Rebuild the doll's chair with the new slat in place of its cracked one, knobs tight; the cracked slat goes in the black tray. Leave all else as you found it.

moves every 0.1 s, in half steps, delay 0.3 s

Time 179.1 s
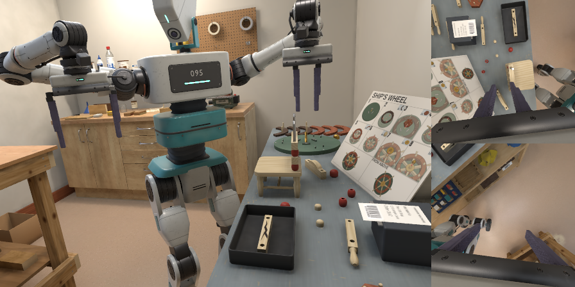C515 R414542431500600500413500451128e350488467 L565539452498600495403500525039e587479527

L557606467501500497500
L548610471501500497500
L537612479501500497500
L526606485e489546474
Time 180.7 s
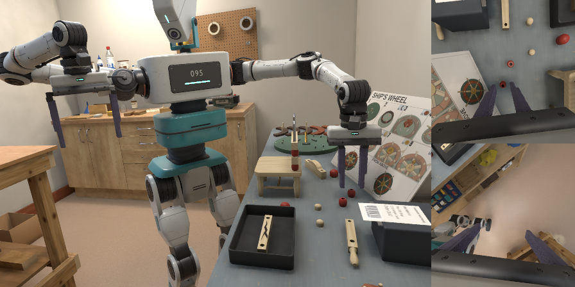C515 R414542431500600500413500451128e350488467 L590594438500600500403500525039e583508511

hold
L502500499500500500461
hold
hold
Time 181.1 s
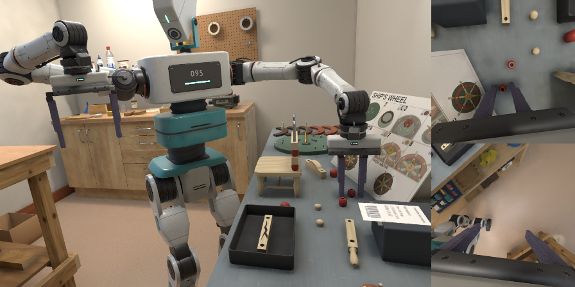C515 R414542431500600500413500451128e350488467 L589600438500600500403500525039e582511510

hold
hold
hold
hold
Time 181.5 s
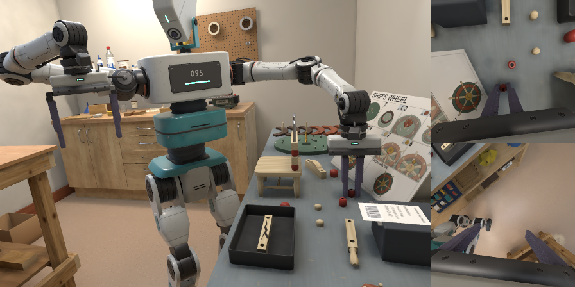C515 R414542431500600500413500451128e350488467 L590600438500600500403500525020e582511510

hold
L500466500
L498428501
L494398505
L488386513
L481380521
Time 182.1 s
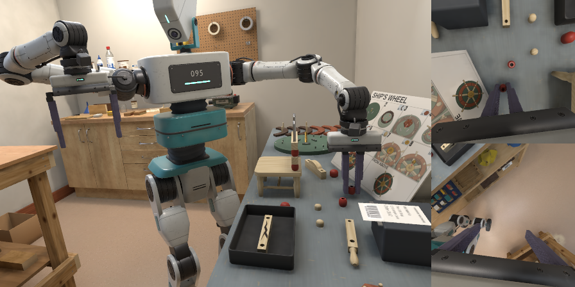C515 R414542430500600500413500451128e350488467 L590594438500600499403500525019e583509510

L474382529500500500500
L466388535e510438542
L461392542497500499500e509438545
L453398550e506442548
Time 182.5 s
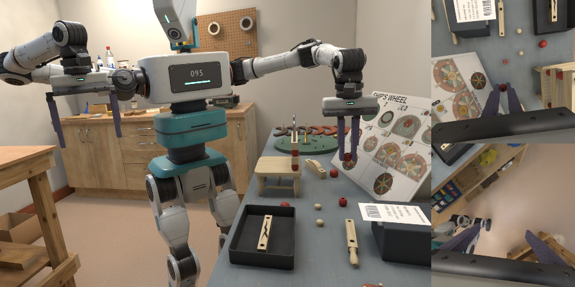C515 R414542430500600500413500451128e350488467 L587569441500600499403501525019e586497516

L447404555499500498500e505454547
L443412560499500498500e504460549
L436420565498500501500e503462550
L435440571
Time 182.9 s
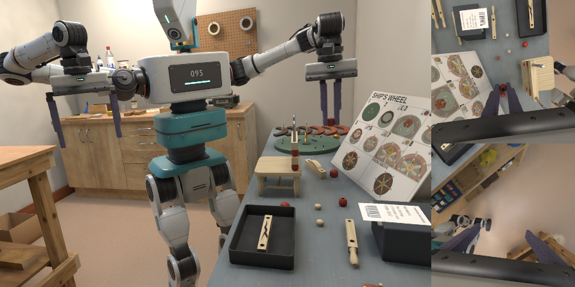C515 R414542431500600500413500451128e350488467 L578546451502600497403503525019e588484526

L435466568500500500500
L452506551
L470538530
L487552513
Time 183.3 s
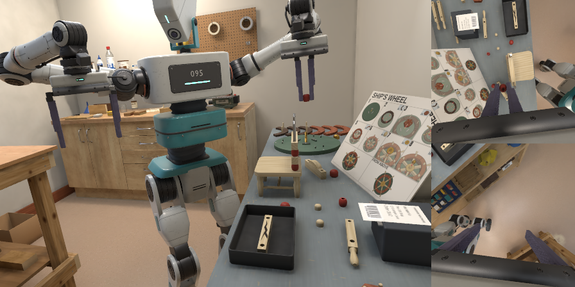C515 R414542431500600500413500451128e350488467 L566531464503600494403504525019e589476538

L495548503
L497536499
L500524500
L501512502
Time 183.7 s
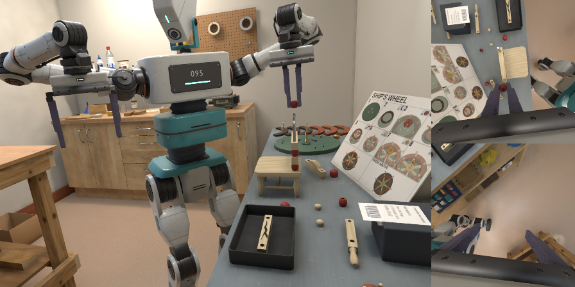C515 R414542430500600500413500451128e350488467 L559538472503600495403504525019e591477542

L499506503
hold
hold
hold
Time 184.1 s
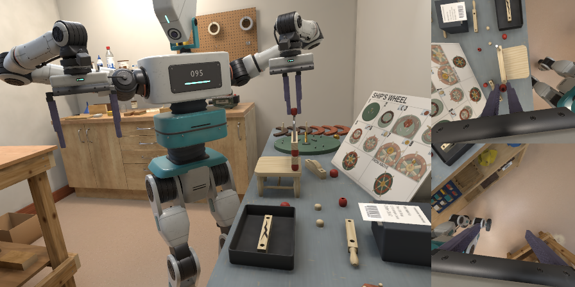C515 R414542431500600500413500451128e350488467 L559542472503600495403504525019e592480542

L498512501
L498526501e501504497
L500546500506500504500e502510490
L501558497510500506500
L501552497507500505500
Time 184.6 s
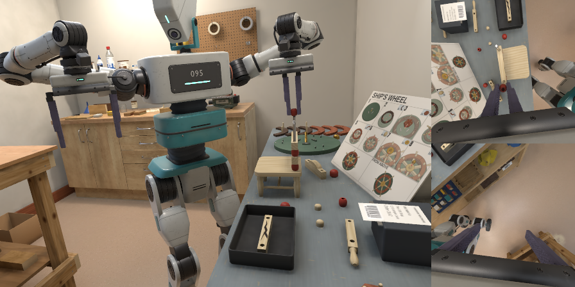C515 R414542430500600500413500451128e350488467 L558543472503600494403504525019e593480542

L502534499503500501520
L500514500500500500500
hold
L500500500
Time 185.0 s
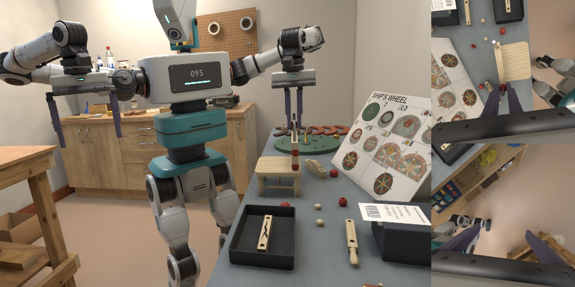C515 R414542430500600500413500451128e350488467 L558554472500600500403500525019e593483539

L500500500
hold
hold
L500466500
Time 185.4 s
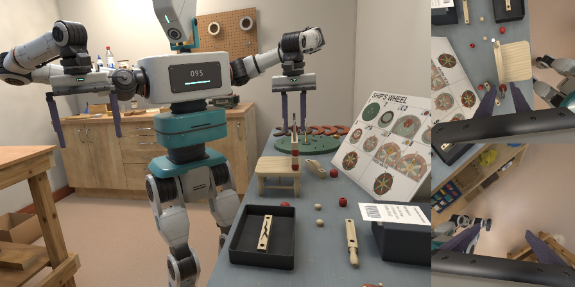C515 R414542431500600500413500451128e350488467 L558556472500600500403500525039e593484539

L500430500
L501408497
L505408488
L517434462e479470475
L530470434e476482452
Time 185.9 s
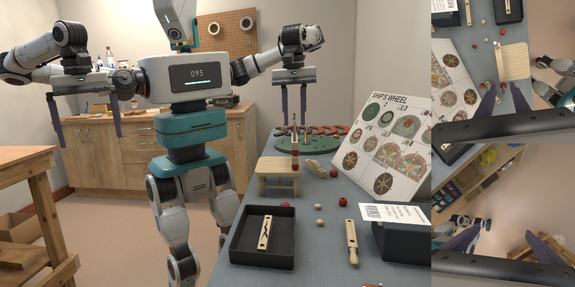C515 R414542430500600500413500451128e350488467 L559549472500600500403500525039e593482539

L539508412e476502434
L544540400
L545564402
L541580408
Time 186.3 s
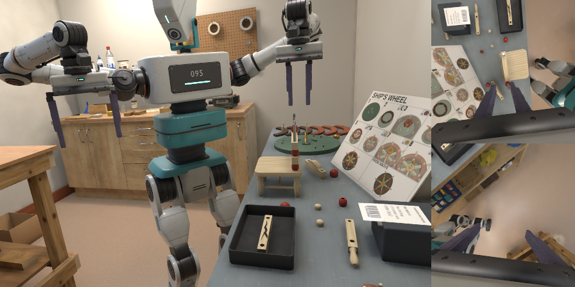C515 R414542431500600500413500451128e350488467 L561535466500600500403500525039e588476534

L538592419
L535600427
L529608437
L523614448
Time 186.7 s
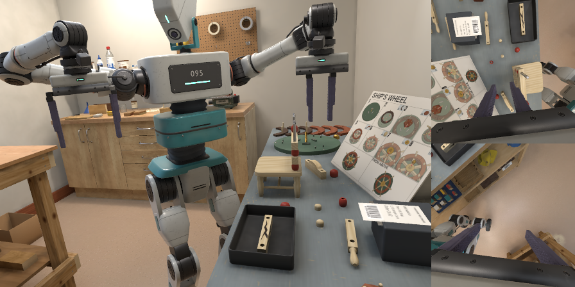C515 R414542430500600500413500451128e350488467 L570544445499600501403499525039e582483517

L519618462
L513612473
L507588487
L503560496
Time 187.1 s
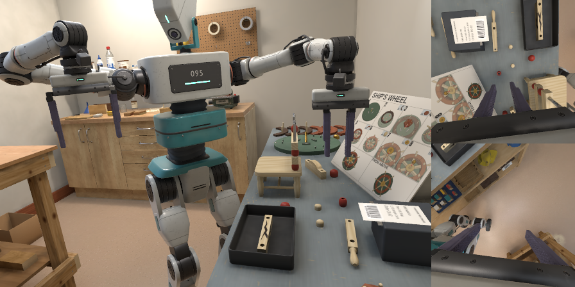C515 R414542430500600500413500451128e350488467 L576566431499600501403499525039e575497504

L502530499
hold
hold
L500500500
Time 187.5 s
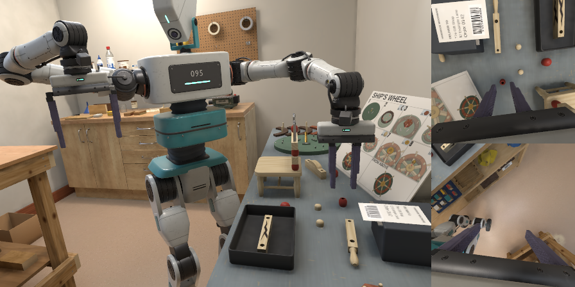C515 R414542430500600500413500451128e350488467 L578588426500600501403499525039e572508499

L500504500
L500526500
L500546500
L500550500
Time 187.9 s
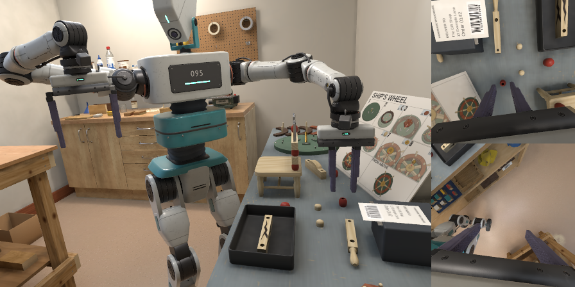C515 R414542431500600500413500451128e350488467 L578589426500600500403500525039e572508499

L500538500
L500522500
hold
hold
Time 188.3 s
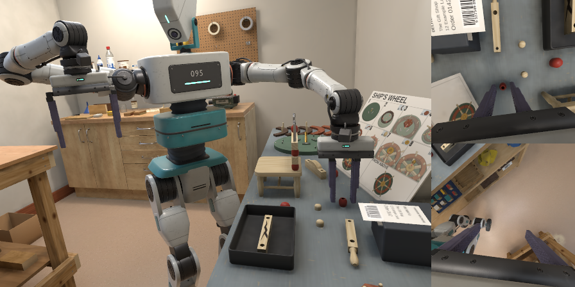C515 R414542430500600500413500451128e350488467 L578598426500600500403500525039e570513498

L500500500500500500461
hold
hold
hold
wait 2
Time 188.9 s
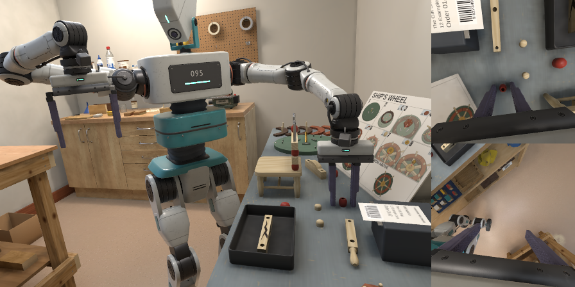C515 R414542431500600500413500451128e350488467 L578600426500600500403500525039e570514498

hold
hold
L500468500
L500434500
L496406502
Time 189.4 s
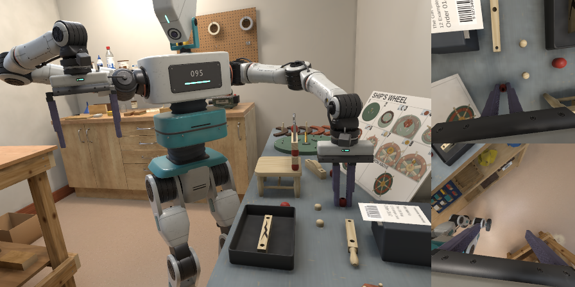C515 R414542431500600500413500451128e350488467 L578600426500600500403500525019e570514498

L492392506e512432514
L487384509500500500500
L480386514
L474388520497500499500
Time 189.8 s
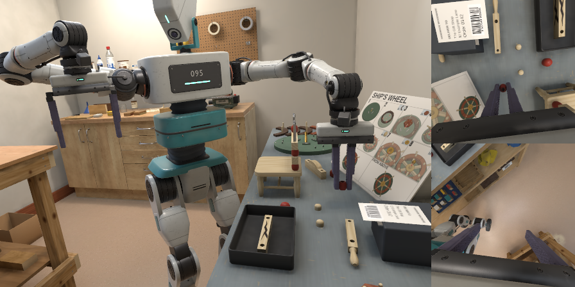C515 R414542431500600500413500451128e350488467 L578587426500600500403500525019e572507500

L467390523
L461394529497500499500
L455398531497498499500
L449404537499498498500
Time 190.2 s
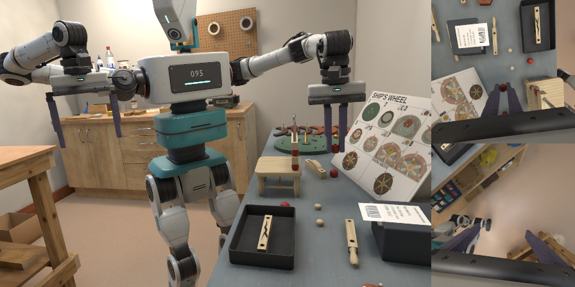C515 R414542430500600500413500451128e350489467 L574562429501600498403501525019e576492505

L442412540499500498500
L440436541
L446466540500500500500
L461506529
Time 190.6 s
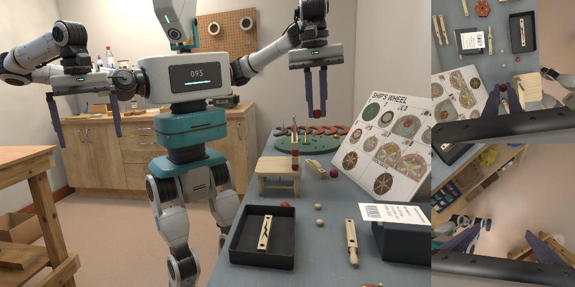C515 R414542431500600500413500451128e350489467 L563537437503600496403504524019e577479512

L477536516
L490550507e511512504
L496548502
L498536501
